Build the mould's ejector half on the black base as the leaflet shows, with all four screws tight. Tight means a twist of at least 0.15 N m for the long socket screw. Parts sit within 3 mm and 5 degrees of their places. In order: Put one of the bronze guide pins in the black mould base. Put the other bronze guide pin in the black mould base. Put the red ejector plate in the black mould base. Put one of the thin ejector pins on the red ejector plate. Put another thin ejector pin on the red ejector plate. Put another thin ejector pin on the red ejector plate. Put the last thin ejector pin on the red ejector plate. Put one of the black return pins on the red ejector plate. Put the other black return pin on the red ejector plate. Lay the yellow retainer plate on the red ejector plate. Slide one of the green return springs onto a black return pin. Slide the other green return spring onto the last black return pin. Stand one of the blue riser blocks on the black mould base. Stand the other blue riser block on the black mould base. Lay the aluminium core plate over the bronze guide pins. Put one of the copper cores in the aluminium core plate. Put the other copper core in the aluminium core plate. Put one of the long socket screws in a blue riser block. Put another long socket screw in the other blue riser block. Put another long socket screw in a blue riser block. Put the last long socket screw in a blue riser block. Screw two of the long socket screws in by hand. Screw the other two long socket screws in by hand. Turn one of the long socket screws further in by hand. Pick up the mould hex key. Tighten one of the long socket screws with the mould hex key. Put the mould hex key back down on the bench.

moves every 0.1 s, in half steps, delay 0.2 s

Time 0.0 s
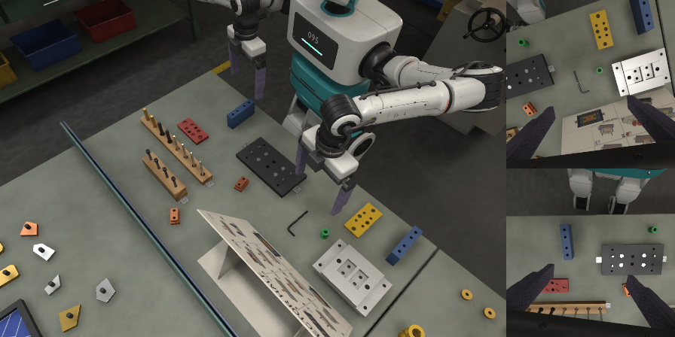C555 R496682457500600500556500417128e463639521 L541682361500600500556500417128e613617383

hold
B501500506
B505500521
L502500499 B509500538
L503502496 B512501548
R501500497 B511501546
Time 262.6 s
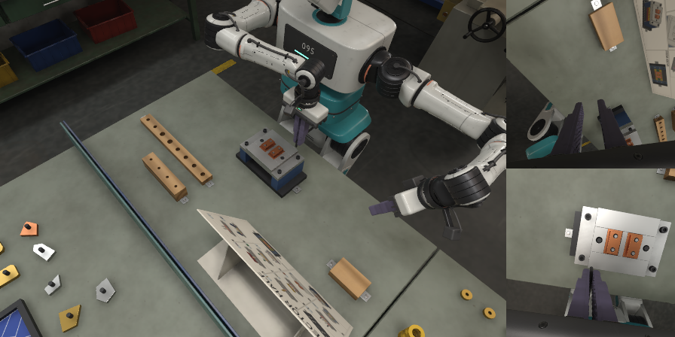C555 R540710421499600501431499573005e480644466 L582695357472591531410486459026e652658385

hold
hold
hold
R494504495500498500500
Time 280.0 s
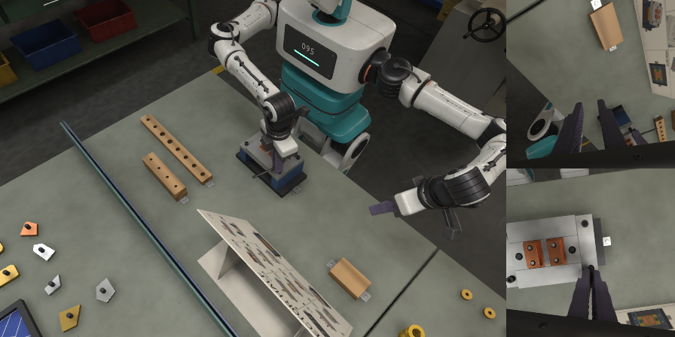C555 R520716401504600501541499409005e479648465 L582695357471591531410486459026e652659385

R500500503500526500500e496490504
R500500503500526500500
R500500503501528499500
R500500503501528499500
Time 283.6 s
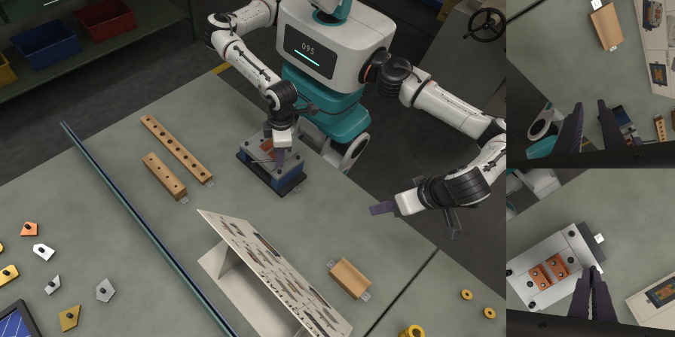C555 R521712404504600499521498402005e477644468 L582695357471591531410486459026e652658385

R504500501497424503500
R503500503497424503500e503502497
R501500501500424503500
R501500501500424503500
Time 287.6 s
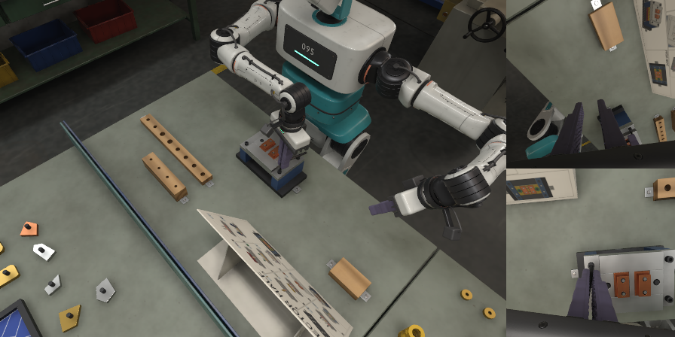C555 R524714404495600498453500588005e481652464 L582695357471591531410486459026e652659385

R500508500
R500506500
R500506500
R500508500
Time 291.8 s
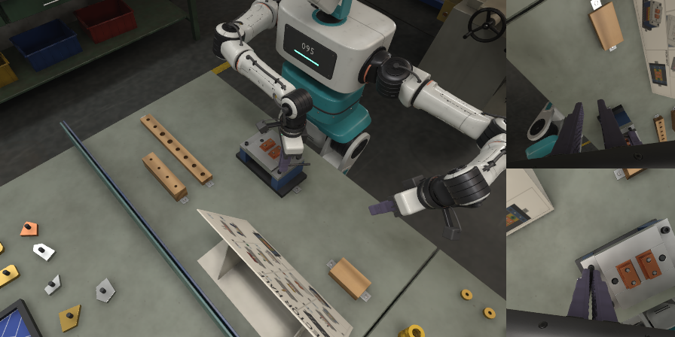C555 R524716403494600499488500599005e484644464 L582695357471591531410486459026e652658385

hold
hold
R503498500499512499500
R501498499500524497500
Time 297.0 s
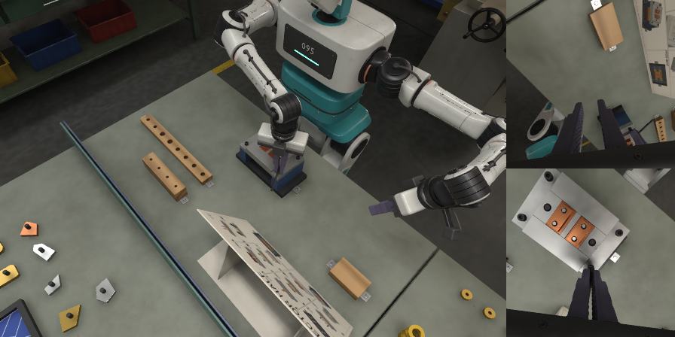C555 R521716400500600502593500464005e485639464 L582695357471591531410486459026e652658385

R501500501500528500500
R501500501500528500500
R501500501501528499500e502490504
R501498501500528497500
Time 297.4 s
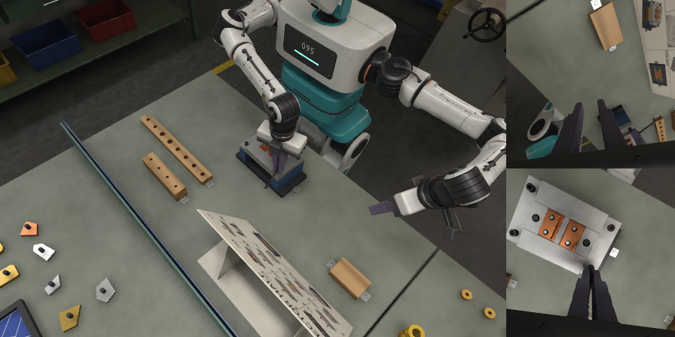C555 R521716401501600502584500446005e485639465 L582695357471591531410486459026e652658385

R501498501499528499500
R501498501500526500500
R501498501501526499500
R501498501500528497500
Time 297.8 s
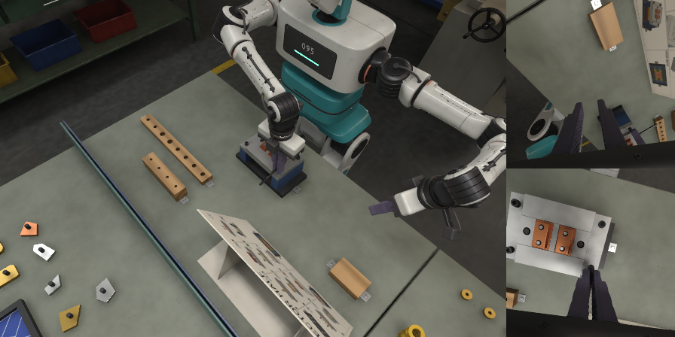C555 R521716401501600501571500429005e485637465 L582695357471591531410486459026e652658385

R501498501500528497500
R501498501500528497500
R503498503500528500500
R503498503500528500500
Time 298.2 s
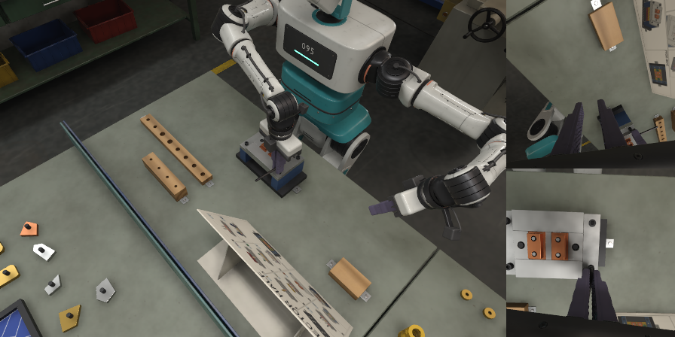C555 R520716401502600501555500416005e484636466 L582695357471591531410486459026e652658385

R503498503500526497500
R503498503500526497500e500490503
R503498503501528499500
R503498503501528499500
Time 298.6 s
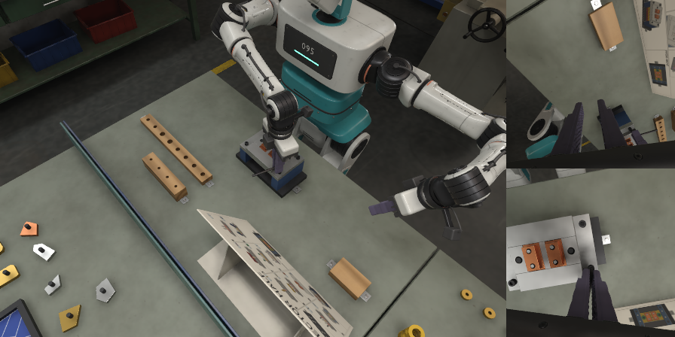C555 R520716402502600500536499407005e484634467 L582695357471591531410486459026e652658385

R503498503500528497500
R503498503499526499500
R503498503500526500500
R503498503501528499500
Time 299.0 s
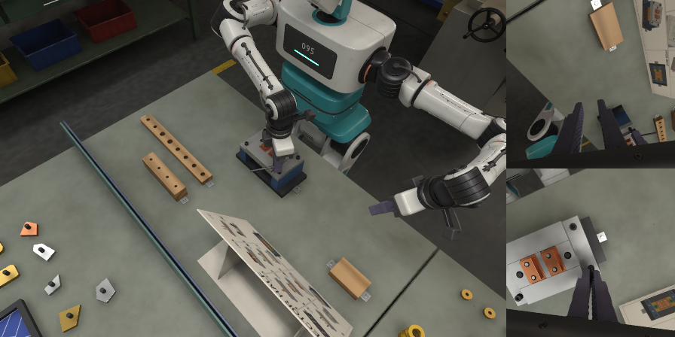C555 R520716402503600500516499401005e484633467 L582695357471591531410486459026e652658385

R503498503500528497500e503490503
R503498503500528497500
R504498501500526500500
R504498501500526500500
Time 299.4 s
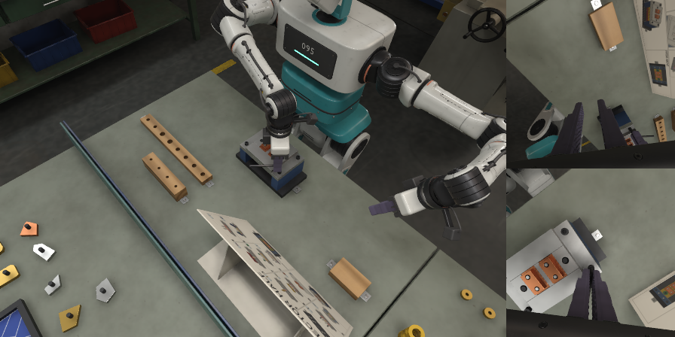C555 R520716402503600499495499400005e485631468 L582695357471591531410486459026e652659385

R504498501499528499500
R504498501500528497500
R504498501500528497500
R504498501500528497500
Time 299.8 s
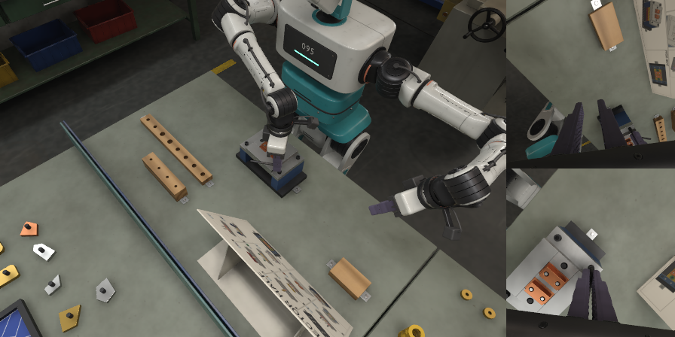C555 R520716403502600499474499403005e485630468 L582695357471591531410486459026e652659385

R504498501499526499500
R504498501499526499500e506486502
hold
R503498500499506499500
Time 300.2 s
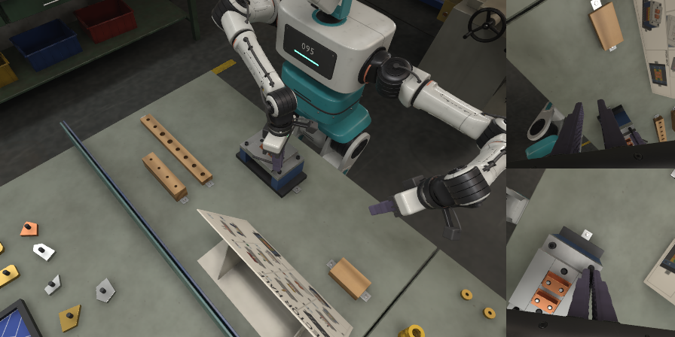C555 R520716403502600498456499410006e486628469 L582695357471591531410486459026e652658385

hold
hold
R503498500501514499500
R504498501500524497500
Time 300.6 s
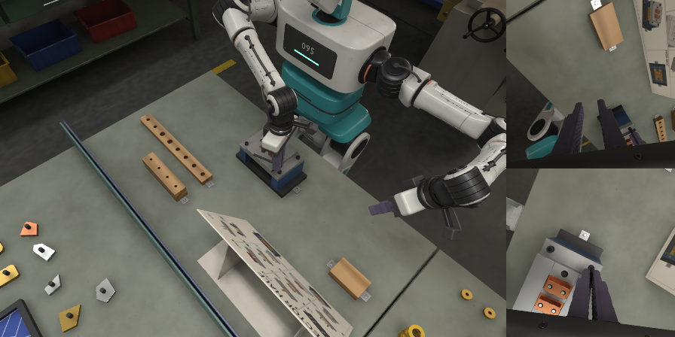C555 R520716403502600498452499413006e486627469 L582695357471591531410486459026e652658385

R504500501499528499500
R504500501499530499500
R504500501499530499500
R504500501499528499500
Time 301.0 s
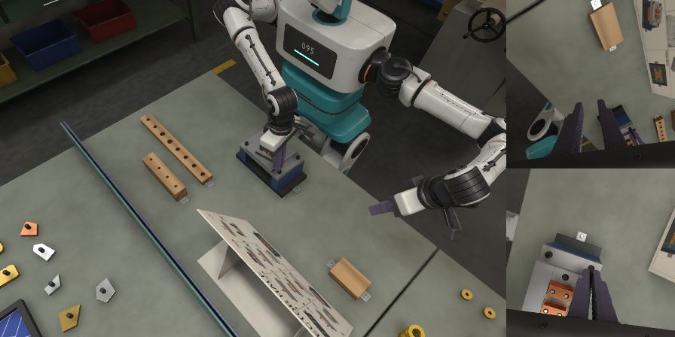C555 R520716403502600498436499423006e487626469 L582695357471591531410486459026e652658385

R504500501500520500500
hold
R503500503
hold
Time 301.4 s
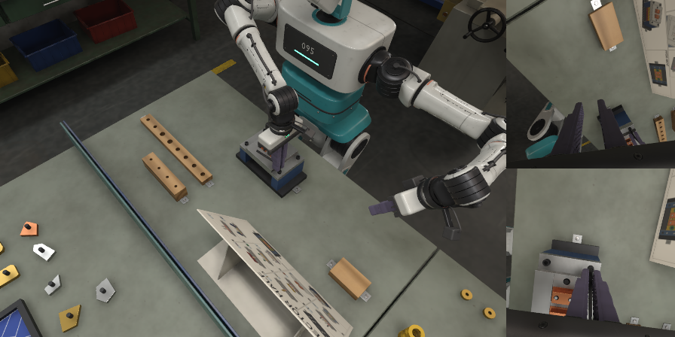C555 R521716403501600498427499432008e488625469 L582695357471591531410486459026e652658385

R503500503499504499500
R503500503499514499500
R504500504501520499500
R504500504501514499500
hold
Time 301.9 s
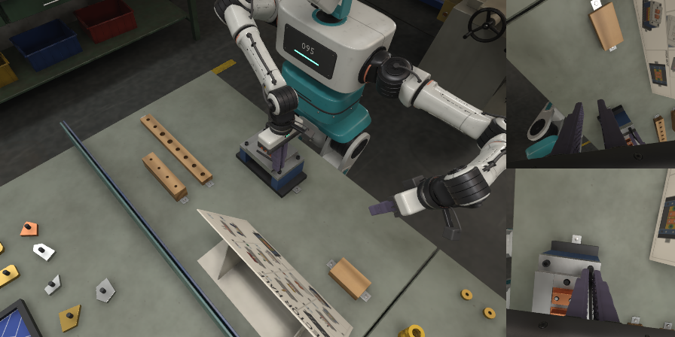C555 R521716403502600497424499436009e488625469 L582695357471591531410486459026e652658385

R504500504500504500500
hold
R504500504500500500500
R503500503500488500500
R503500503500476500500
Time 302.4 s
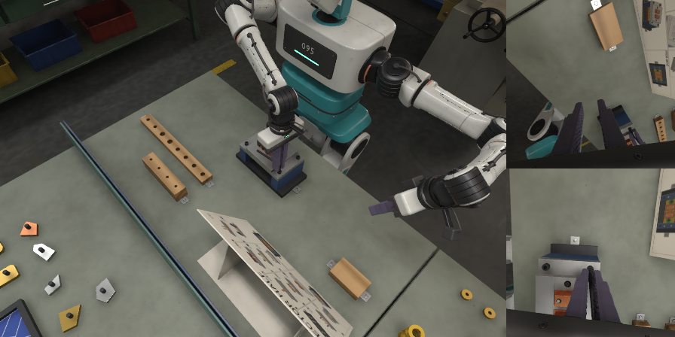C555 R521716403502600497421499438009e488625469 L582695357471591531410486459026e652658385

R500500503500470500500
R499500501500470500500
R499500501500480500500
R499498501
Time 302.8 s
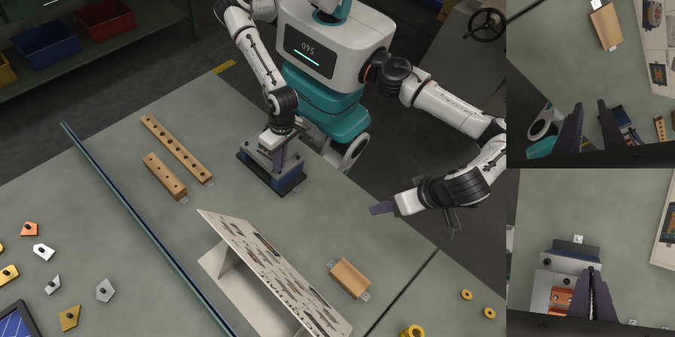C555 R521716403502600497434499425006e486627469 L582695357471591531410486459026e652658385

R499492501
R499484501
R499466501
R499452501499494501500
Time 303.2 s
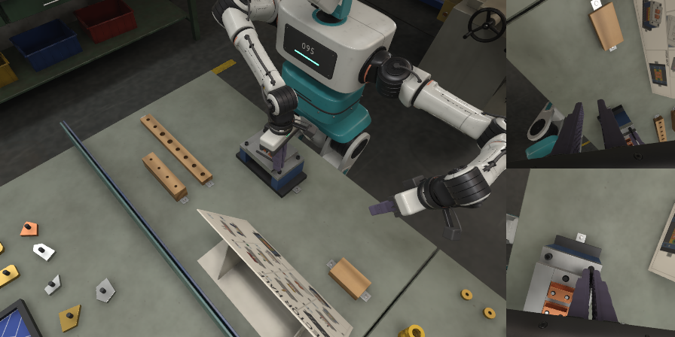C555 R521715403502600497439500421006e486627469 L582695357471591531410486459026e652658385

R496454502495474503500
R493464502490450505500
R490482502488436505500e476490521
R489496503486430506500
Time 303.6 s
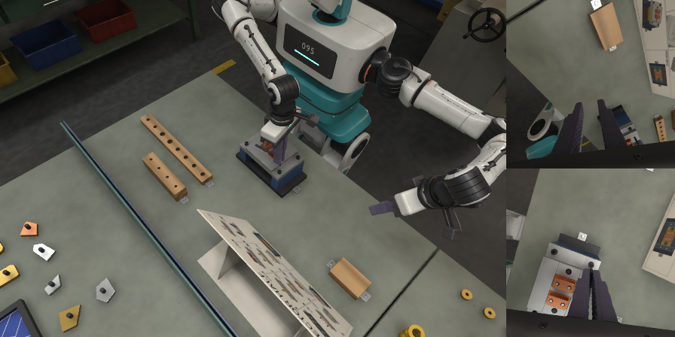C555 R520706404501600495450496413005e484623473 L582695357471591531410486459026e652658385

R490500502485426505500
R492502503485426505500
R492502503485426505500e460512524
R492502503485426508500
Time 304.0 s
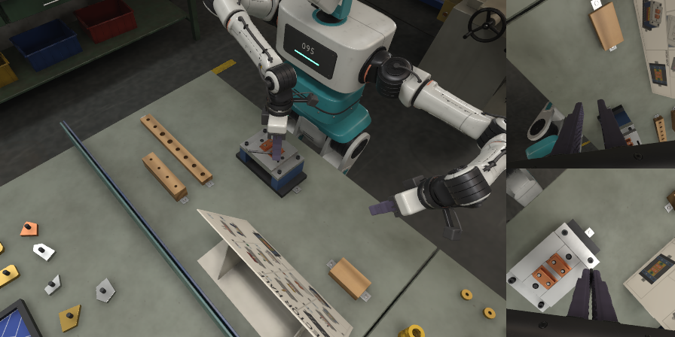C555 R518705404503599485502485401005e476624478 L582695357471591531410486459026e652658385

R492500503485426508500
R493502505485426505500
R492502506485426505500e459528522
R492502506485426508500e464526522
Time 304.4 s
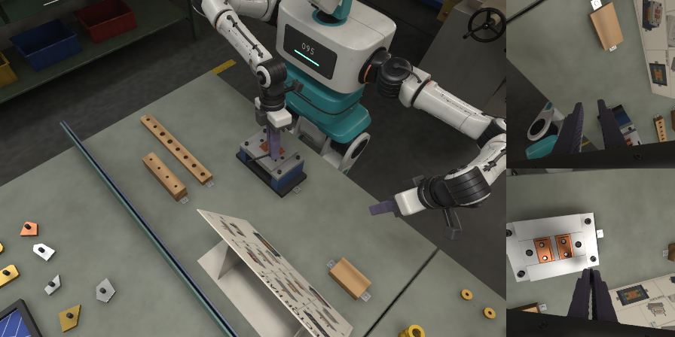C555 R516705405509597476555475420005e467629483 L582695357471591531410486459026e652659385

R495500506485428508500e467532519
R495502506484428509500e470532519
R492502506481428512500e473528519
R492502506478428515500e476526518
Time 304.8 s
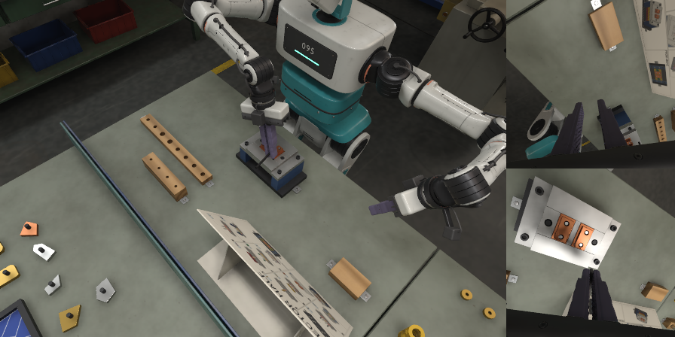C555 R515706407519594473589472465005e460635487 L582695357471591531410486459026e652658385

R490502505476430518500e480518520
R490502502474432523500
R490500502472434526500
R492500503469436526500 L497500503500502503500
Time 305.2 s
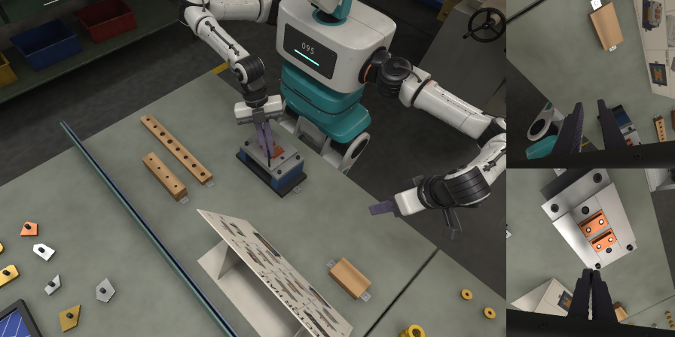C555 R513706408523592468596483520005e455640491 L582695357471591531410486459026e652658385

R492500503467436525500 L477498520498510509500
R492500503467436525500e479518530 L454498542494522516500
R492500503469436526500e481514531 L427496567490536526500
R492500503469436526500e481520531 L409494585491544535500
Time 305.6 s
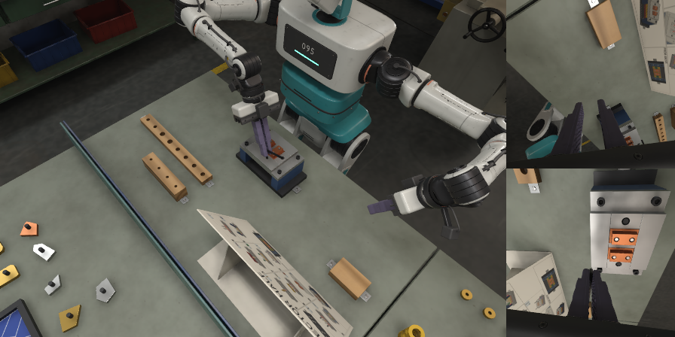C555 R511706408523588458575511565005e450644497 L578695360469590531409481464026e653658386

R492500503469436526500e481526531 L399494592489548539500
R493500505467436525500e482526532 L398494594488548540500
R493500505467436525500 L399492595488548540500
R495498506469436526500 L399492595489550539500
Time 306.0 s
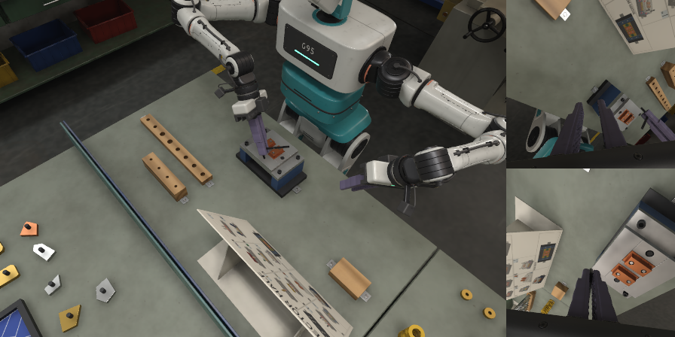C555 R510706409529582451532540586005e446649504 L559694378458583536410456497026e652659385

R495500506469436526500 L399492595489550539500e452520460
R493500505469436526500 L401494594489548539500e441518458
R495500506472442523500 L410496589489542536500e438516461
R495502506476450518500 L422504578492536530500e434522466
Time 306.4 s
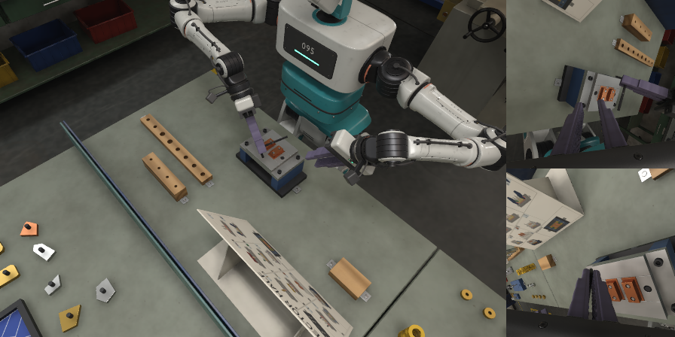C555 R508706410538577449482561577005e444655510 L538693399451574547431435532026e641663377

R497500503482464514500 L438516560495522520500
R499500501489478509500 L453530547499510510500
R501500501 L467532535
R500500500499498501500 L476528524
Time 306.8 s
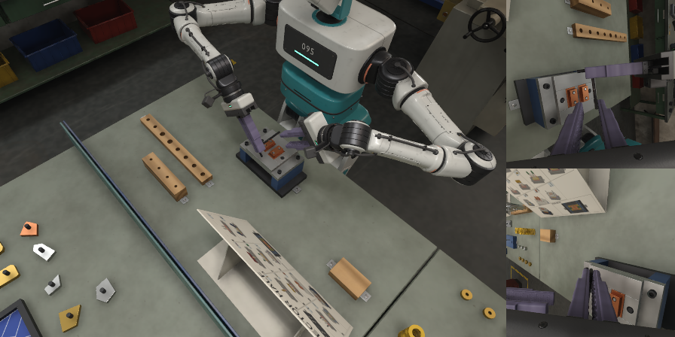C555 R508706411545574451451567556005e443660512 L523695415450567554453426549026e628668371

L487516512
hold
L500500500499500501500
hold
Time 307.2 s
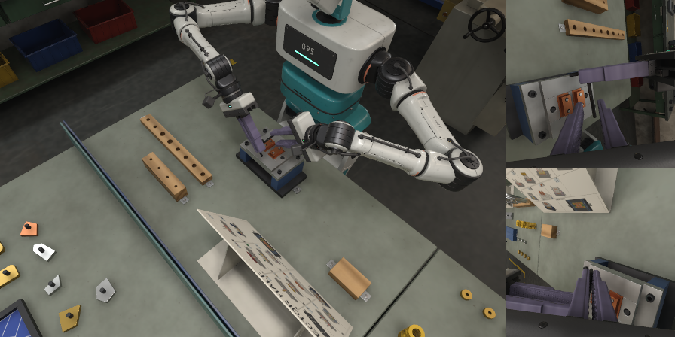C555 R508706411546574451449567554005e443660512 L518700419450567555454426549026e625670370

L500502500500500500500
L492508509503498497500
L485514516504496496500
L484516518
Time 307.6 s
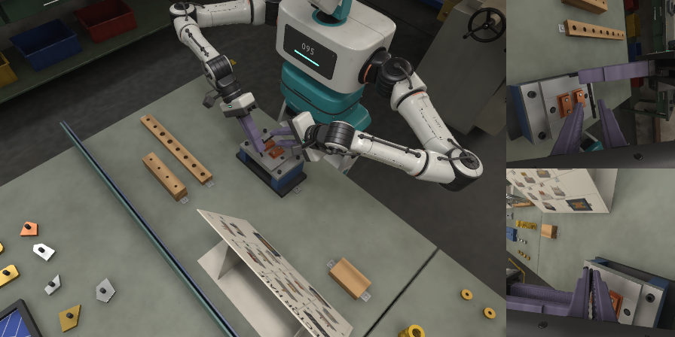C555 R508706411545574451449567554005e443660512 L518700419449567554454426549026e624670370

L487516515501498499500
L492510509
hold
hold
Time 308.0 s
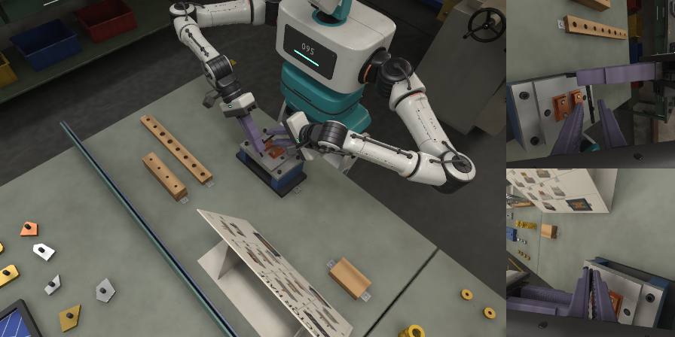C555 R508706411545574451449567554005e443660512 L515704423450567555452426546026e621672369

L500500500500500500474
hold
hold
hold
hold
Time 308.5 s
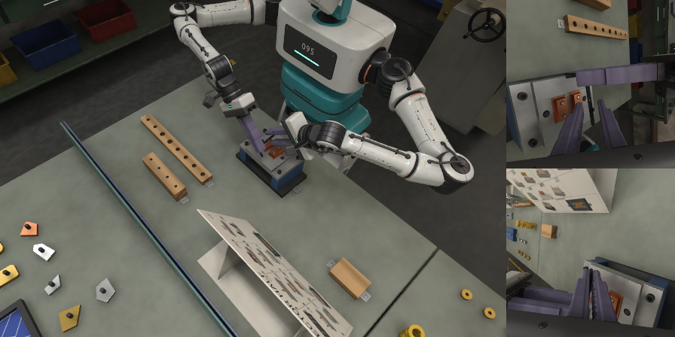C555 R508706411545574451449567554005e443660512 L515704423450567555452426546007e621672369

hold
hold
hold
R500500500500500500520
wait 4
